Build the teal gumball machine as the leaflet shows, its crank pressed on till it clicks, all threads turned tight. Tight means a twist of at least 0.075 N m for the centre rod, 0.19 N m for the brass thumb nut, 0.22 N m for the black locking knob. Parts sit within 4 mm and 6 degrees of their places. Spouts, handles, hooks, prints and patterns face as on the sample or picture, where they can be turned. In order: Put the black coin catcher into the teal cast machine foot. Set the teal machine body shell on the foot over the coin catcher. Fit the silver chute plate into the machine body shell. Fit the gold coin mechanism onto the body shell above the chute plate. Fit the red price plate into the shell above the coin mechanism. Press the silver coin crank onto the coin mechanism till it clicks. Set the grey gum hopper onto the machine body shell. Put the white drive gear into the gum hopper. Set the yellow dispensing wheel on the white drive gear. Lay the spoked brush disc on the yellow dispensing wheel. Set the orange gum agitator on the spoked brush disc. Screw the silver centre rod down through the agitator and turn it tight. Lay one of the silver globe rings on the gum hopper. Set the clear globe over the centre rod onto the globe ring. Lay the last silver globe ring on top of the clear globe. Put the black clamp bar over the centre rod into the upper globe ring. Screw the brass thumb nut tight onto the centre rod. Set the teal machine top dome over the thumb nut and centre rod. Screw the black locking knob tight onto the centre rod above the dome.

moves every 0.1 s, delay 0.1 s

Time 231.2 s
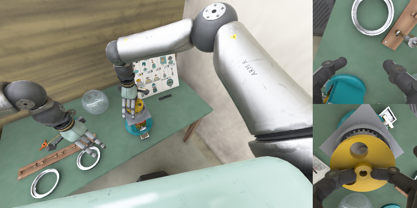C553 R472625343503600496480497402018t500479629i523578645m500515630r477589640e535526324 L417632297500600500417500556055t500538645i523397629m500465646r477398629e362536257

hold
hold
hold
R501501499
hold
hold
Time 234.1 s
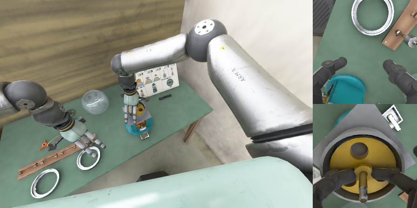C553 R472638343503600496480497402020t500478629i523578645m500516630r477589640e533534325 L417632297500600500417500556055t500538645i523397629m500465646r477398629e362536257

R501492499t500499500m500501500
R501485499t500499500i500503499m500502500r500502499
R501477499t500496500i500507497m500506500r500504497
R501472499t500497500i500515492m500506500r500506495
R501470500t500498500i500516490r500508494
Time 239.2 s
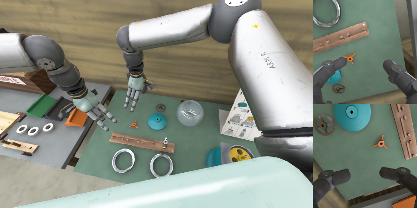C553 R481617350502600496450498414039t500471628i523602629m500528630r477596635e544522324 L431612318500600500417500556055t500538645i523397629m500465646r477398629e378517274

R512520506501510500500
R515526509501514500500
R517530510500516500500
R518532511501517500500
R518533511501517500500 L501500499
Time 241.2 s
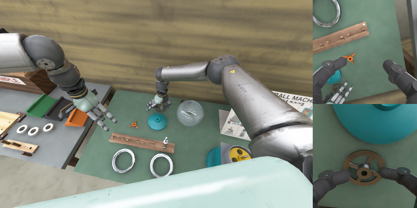C553 R510671369500600500400500494039t500471628i523602629m500528630r477596635e558560329 L431612318500600500417500556055t500538645i523397629m500465646r477398629e378517274

hold
hold
R500501501500498501500
R500502503500494501500
R500503506500490500500
R500504507500487500500
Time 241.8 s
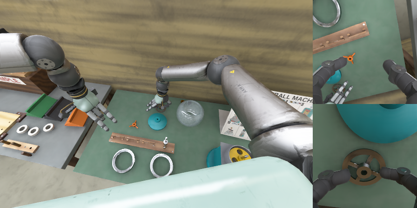C553 R510672371500600500401500485039t500471628i523602629m500528630r477596635e556560329 L431612318500600500417500556055t500538645i523397629m500465646r477398629e378517274

R501505508501486500500
R501508507501487500500
R500512504500492500500
R501513501500497500500
R500508500
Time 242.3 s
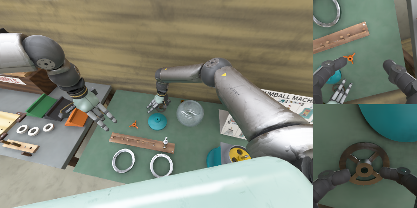C553 R510676374500600500406500467039t500471628i523602629m500528630r477596635e552563328 L431612318500600500417500556055t500538645i523397629m500465646r477398629e378517274

hold
hold
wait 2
R500502500
R501503500
R501504499
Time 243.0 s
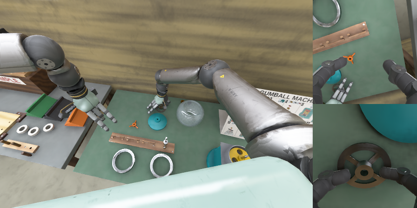C553 R510678375500600500406500467039t500471628i523602629m500528630r477596635e551564328 L431612318500600500417500556055t500538645i523397629m500465646r477398629e378517274

R501505499
R500500499
R501500499t500500501r500505495
Rt500500501
Rr500505496
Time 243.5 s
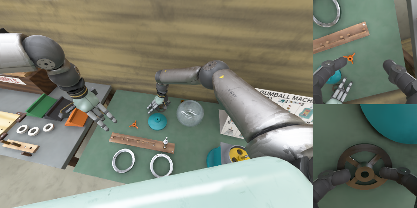C553 R511678375500600500406500467039t500471628i523602629m500528630r477597634e551564328 L431612318500600500417500556055t500538645i523397629m500465646r477398629e378517274

hold
hold
Rr500503497
Rt500504500m500497500r500502498
Rt500505500m500496500
Rm500496500
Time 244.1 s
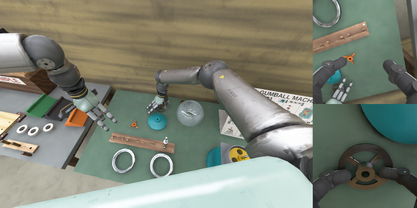C553 R511678375500600500406500467035t500473629i523602629m500526630r477600631e551564328 L431612318500600500417500556055t500538645i523397629m500465646r477398629e378517274

Rm500496500
Rt500502500m500496500
Rt500502500m500496500
Rt500503500m500496500
Rt500503500m500496500
Rt500504500m500496501
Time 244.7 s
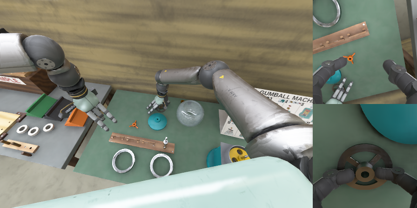C553 R511678375500600500406500467025t500477629i523602629m500520630r477600631e551564328 L431612318500600500417500556055t500538645i523397629m500465646r477398629e378517274

Rt500501500m500501500
R501501499t500501499i500499501m500496498r500502498
Rt500503498i500496503m500492496r500499501
R500502499t500505497i500494505m500489495r500495504
Ri500494505r500493505
Rt500507497i500494505m500489496r500493506
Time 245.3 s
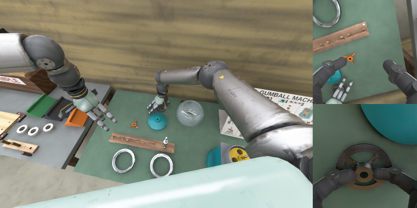C553 R510678375500600500406500467020t500479628i523598633m500517629r477597634e551565328 L431612318500600500417500556055t500538645i523397629m500465646r477398629e378517274

R501502499i500494505m500489495
Rt500507497i500494505r500493505
Rt500508497i500493505
Ri500493505m500488495
hold
Rr500493504
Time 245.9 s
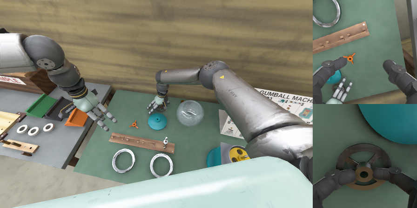C553 R510678375498600500406498467020t500479629i523595636m500517630r477594636e552565328 L431612318500600500417500556055t500538645i523397629m500465646r477398629e378517274

hold
R501500499500500500500
R501496499500500499500
R502489500501500498500i500495503m500488494r500493504
R501478498501499498500i500496503r500493504
R501470495500498499500i500497502r500493504
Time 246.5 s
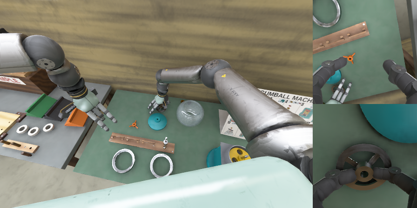C553 R511675374499600500406499467020t500480629i523589640m500517630r477587640e554561329 L431612318500600500417500556055t500538645i523397629m500465646r477398629e378517274

R502463490500495500500t500507497i500496502r500494503
R503459483500492500500i500499500r500494503
R505455478500491500500i500499500r500495502e525464500
R505456475500490500500i500497501e525465498
R505456475499490501500i500495502e522467495
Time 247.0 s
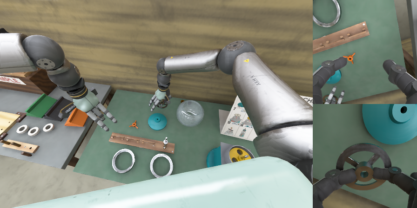C553 R512653366499600500411500455020t500480629i523586641m500517630r477578644e567543329 L431612318500600500417500556055t500538645i523397629m500465646r477398629e378517274

R505456475499490501500e519470494
R505457475499489500500i500495502e518473493
R505454476499489500500e516472492
R505456475499490500500e516472490
R505456475499490500500e515472489
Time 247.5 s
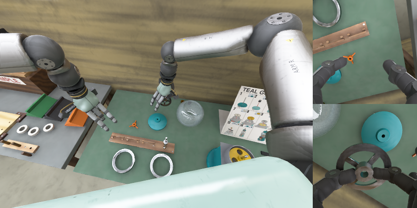C553 R515628353498600499421498438020t500480629i523579644m500517630r477577645e578527324 L431612318500600500417500556055t500538645i523397629m500465646r477398629e378517274

R504459476499490500500e513473488
R504462478500490500500e509469486
R503469482500492500500e506471486
R502477487499495500500e504481490
R502488493
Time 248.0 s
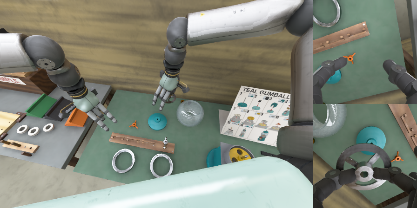C553 R517607341498600499433498426020t500480629i523578644m500517630r477577645e584512317 L431612318500600500417500556055t500538645i523397629m500465646r477398629e378517274

R501496497499499500500
hold
R500501499
hold
hold
hold
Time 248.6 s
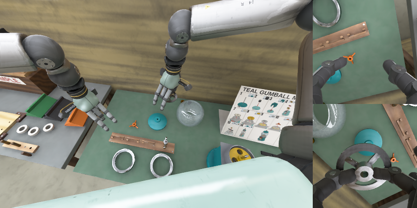C553 R517605340498600498434497425020t500480629i523578645m500517630r477577645e584512317 L431612318500600500417500556055t500538645i523397629m500465646r477398629e378517274

R500501499
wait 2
R500500499
B497498498
B491494493
B482488487
B473483480
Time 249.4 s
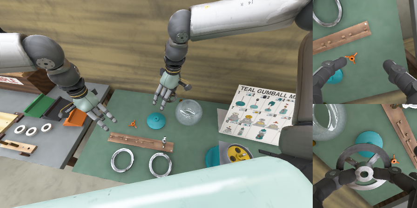C553 R517606340498600498434497425020t500480629i523578645m500517630r477577645e585512316 L431612318500600500417500556055t500538645i523397629m500465646r477398629e379517273

B464478474
R502500498 B457473469
B452470466
Rm500487493 B448468463
B445466459
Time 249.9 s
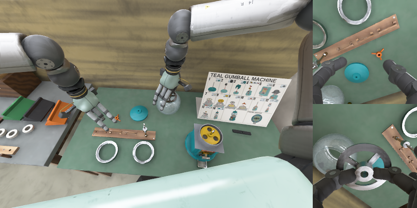C553 R517605340498600498434497425020t500480629i523578645m500517630r477577645e584512316 L431612318500600500417500556055t500538645i523397629m500465646r477398629e378517273

B444466459
B445467459
B447468462
B451470464
B455472467
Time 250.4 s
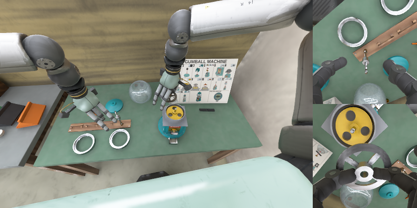C553 R517605340498600498434497425020t500480629i523578645m500517630r477577645e584512317 L431612318499600500417500556055t500538645i523397629m500465646r477398629e378517274

B463477472
B471481478
B478486484
B487492491
hold
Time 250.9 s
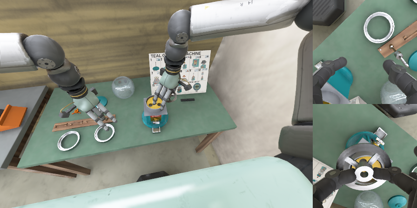C552 R516605341498600498434497425020t500480629i523578645m500517630r477577645e583512318 L431612319499600500417499556055t500538645i523397629m500465646r477398629e377517275

hold
hold
hold
hold
hold
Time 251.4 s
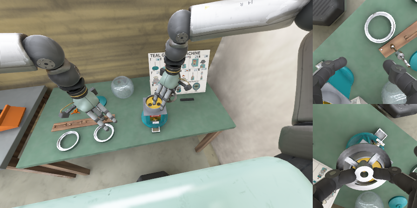C553 R517605340498600498434497425020t500480629i523578645m500517630r477577645e584512317 L431612318500600500417500556055t500538645i523397629m500465646r477398629e378517274

hold
hold
R499508500
R498516500
R497523501
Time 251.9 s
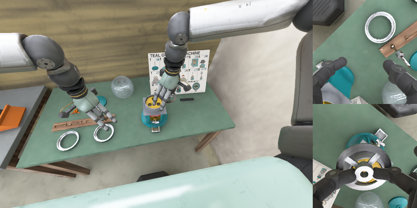C553 R516609341498600498434497425020t500480629i523578645m500517630r477577645e583514318 L431612318500600500417500556055t500538645i523397629m500465646r477398629e378517274

R496527502501500500500
R497524501
R498518500
R499509500
hold
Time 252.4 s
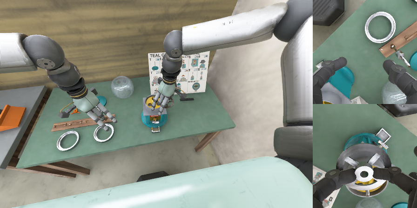C553 R515619342498600498434498425020t500480629i523578645m500517630r477577645e580520321 L431612318500600500417500556055t500538645i523397629m500465646r477398629e378517274

hold
hold
R495501503
R488502509
R480502516499500499500
R474503520
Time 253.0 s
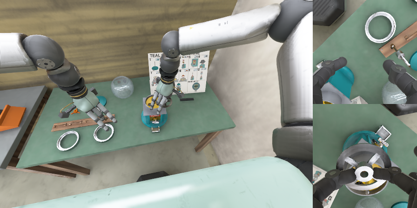C553 R511620345498600498434498425020t500480629i523578645m500517630r477577645e574520323 L431612318500600500417499556055t500538645i523397629m500465646r477398629e378517274

R472503521499500500500e464502506
R474504520499500500500
R483507514
R492510505500500500500
R498507501
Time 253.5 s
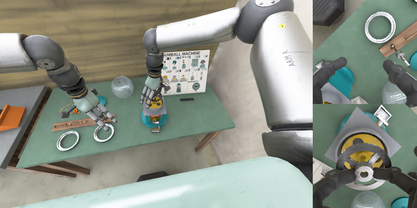C553 R499622355500600496434497425020t500480629i523578645m500517630r477577645e560523326 L431612318500600500417500556055t500538645i523397629m500465646r477398629e378517274

hold
hold
hold
hold
Rt500506498m500487492
R501502500
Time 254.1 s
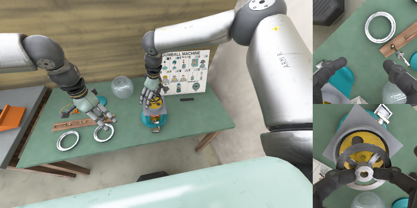C553 R498624355500600496434497425020t500480629i523578645m500517630r477577645e559524326 L431612318500600500417500556055t500538645i523397629m500465646r477398629e378517274

R500504500
R500506500
R501506499
R501506499
R501506499
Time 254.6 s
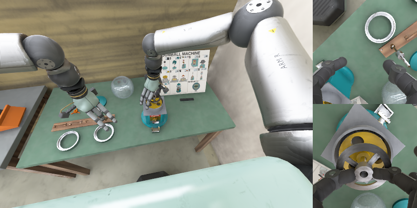C553 R498626355499600496434497425020t500479629i523578645m500517630r477577645e559525326 L431612318500600500417500556055t500538645i523397629m500465646r477398629e378517274

R500506499
R500506499
hold
R501499499
hold
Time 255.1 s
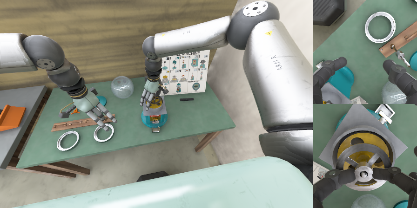C553 R498628356500600496434497425020t500479629i523578645m500517630r477577645e559526327 L431612318500600500417500556055t500538645i523397629m500465646r477398629e378517274

hold
hold
hold
hold
R500501499
hold
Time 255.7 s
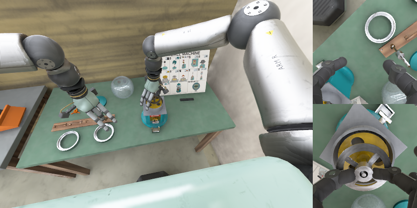C553 R498628356500600496434497425020t500479629i523578645m500517630r477577645e559526327 L431612318500600500417500556055t500538645i523397629m500465646r477398629e378517274

R500501500
R501501501
R502501500
R502501499500501500500
R502501498
